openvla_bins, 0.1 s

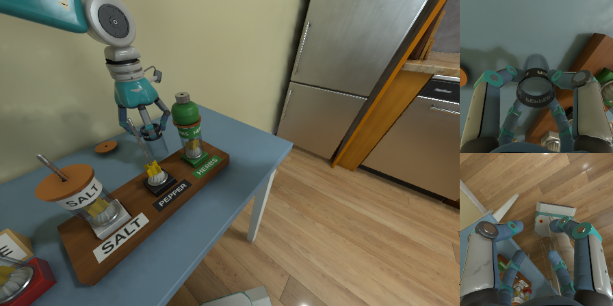R 355 -146 167, 0 75 66, -40 60 -69, 49, tips 0 -31 123, 32 0 123, 0 32 123, -32 0 123. L -206 -61 398, 0 75 66, 86 -34 38, 41, tips 0 27 123, 27 0 122, 0 -28 123, -27 0 123. Base. Head -13 42. Camera 1127, 0 -74 -67

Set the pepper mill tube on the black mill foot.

128 128 128 128 128 128 101 128 128 128 128 128 128 128 128 128 128 128 128 128 124 124 128 128 128 53 128 128 128 128 128 128 128 128 128 128 128 128 128 128 128 128 128
